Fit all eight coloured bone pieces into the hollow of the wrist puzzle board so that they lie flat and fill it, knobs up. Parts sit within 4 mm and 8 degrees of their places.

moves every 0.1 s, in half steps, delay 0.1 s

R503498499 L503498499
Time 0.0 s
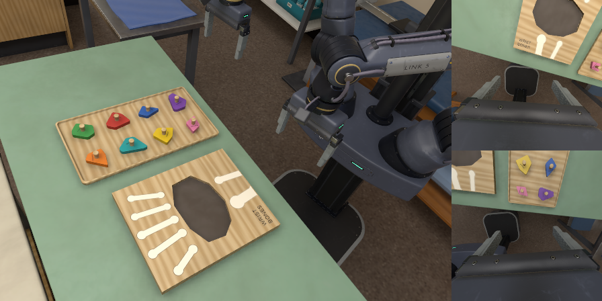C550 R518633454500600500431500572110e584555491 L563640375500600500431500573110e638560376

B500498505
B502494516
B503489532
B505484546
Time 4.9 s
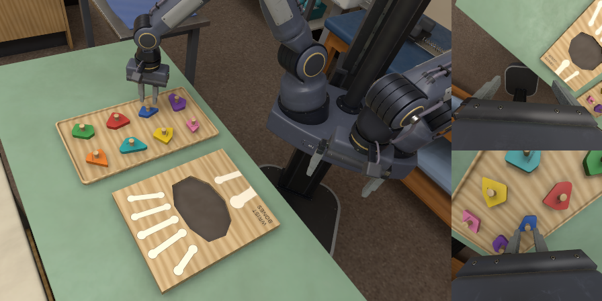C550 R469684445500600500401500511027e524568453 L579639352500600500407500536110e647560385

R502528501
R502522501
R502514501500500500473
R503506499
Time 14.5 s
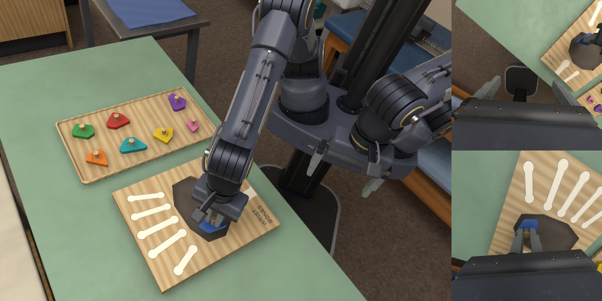C550 R520681346500600501412500547013e541576406 L579639352500600500407500536110e648560385

R503514499
R501506503
hold
hold
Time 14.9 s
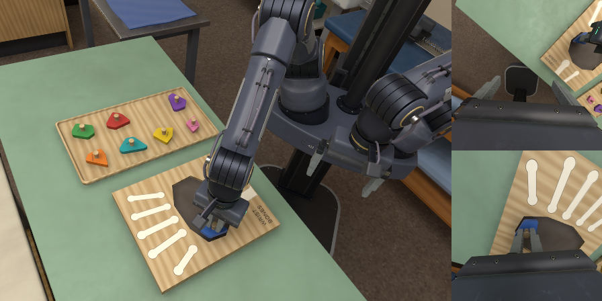C550 R520684345500600501412500547013e541578404 L579639352500600500407500536110e648560385

hold
R500504500
R499510502
R501514503
R504514502
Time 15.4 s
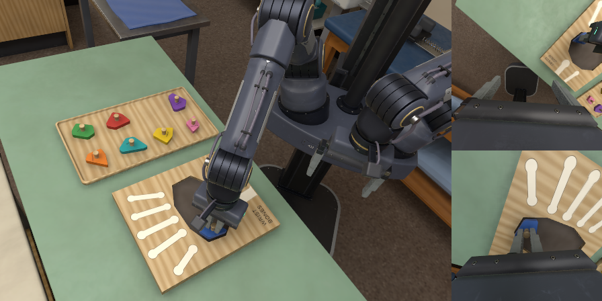C550 R520686345500600500412500547013e540578404 L579639352500600500407500536110e648560385

R503512499
R502508496
R502504496
R503502499
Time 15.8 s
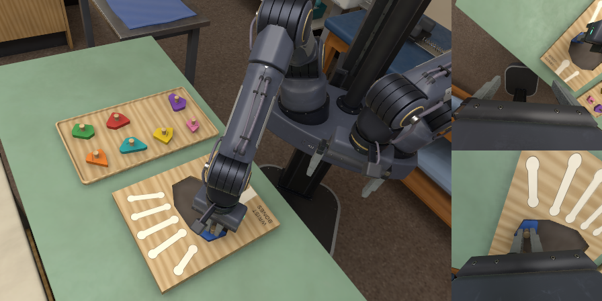C550 R520688345500600501412500547013e540580402 L579639352500600500407500536110e647560385

hold
R503500504
hold
hold
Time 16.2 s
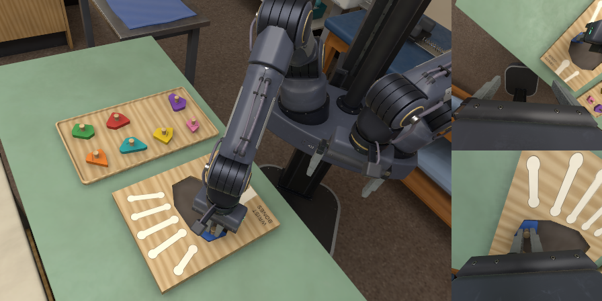C550 R520689345500600500412500547013e540580402 L579639352500600500407500536110e648560385

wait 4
R501500503
hold
hold
R501500503500502500513
hold
R501500503500500500500
hold
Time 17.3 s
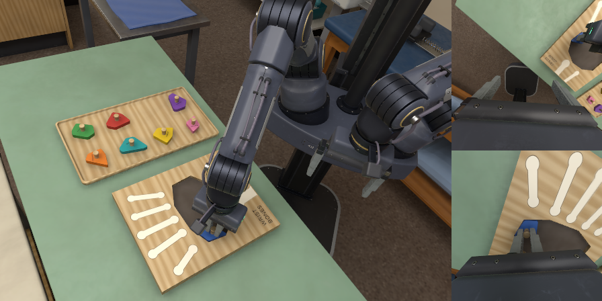C550 R520689345500600500412500548013e540580402 L580639352500600500407500536110e647560385

hold
hold
R502484501
R501462503
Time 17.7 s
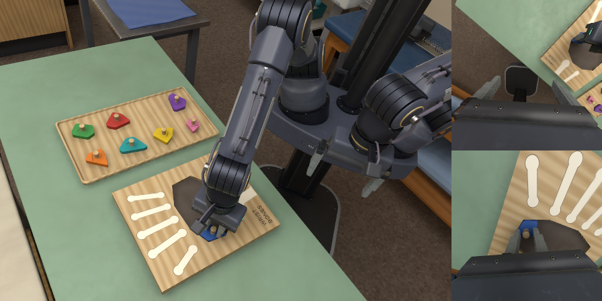C550 R520689345500600501412500548026e540580402 L579639352500600500407500536110e647560385

R487450518500496500500
R463456546500488500500
R441470573500484500500
R427484593500480500500
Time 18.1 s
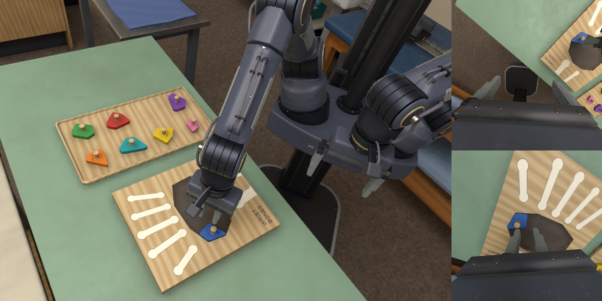C550 R514680351500600500410500543026e539575408 L580639352500600500407500536110e648560385

R424494598500478500500
R422498597500478500500
R422498597500478500500
R422498597500478500500
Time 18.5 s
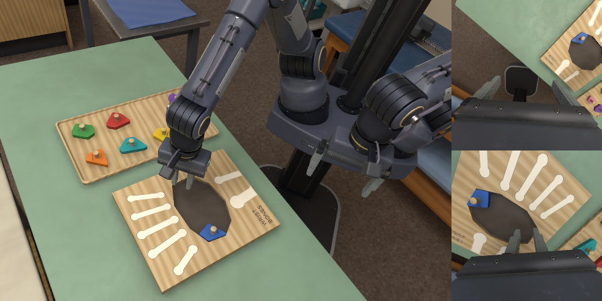C550 R497679373500600500404500527026e531571423 L579639352500600500407500536110e647560385

R422498597500478500500
R421498599502478501500
R422498597501478503500
R422498597499478502500
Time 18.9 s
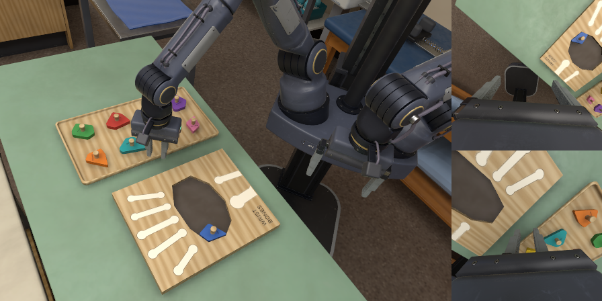C550 R479679394500600500401500511026e524571434 L579639352500600500407500536110e647560385

R421498599500478500500
R421498599500476500500
R427498591500478500500
R436498584502482501500
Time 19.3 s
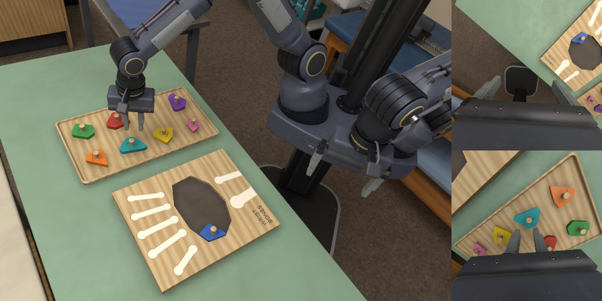C550 R461679415501600500400501494026e518574444 L579639352500600500407500536110e648560385

R444502572501484503500
R456504556499486502500
R470506541500490500500
R482508527
